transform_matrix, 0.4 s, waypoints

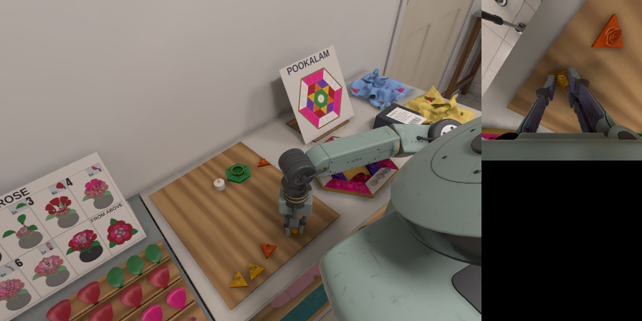R 463 52 34, 0 0 -100, 59 81 0, 21. Base. Camera 66 314 761, 69 -23 -68, -41 -90 -12
matrix: -0.808 0.590 0.003 0.463 0.590 0.808 0.000 0.052 -0.002 0.002 -1.000 0.034; gripper: 0.021
base: 0.000 0.000 0.000

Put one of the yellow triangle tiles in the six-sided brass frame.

matrix: -0.808 0.590 0.005 0.464 0.590 0.808 0.002 0.050 -0.003 0.004 -1.000 0.066; gripper: 0.000
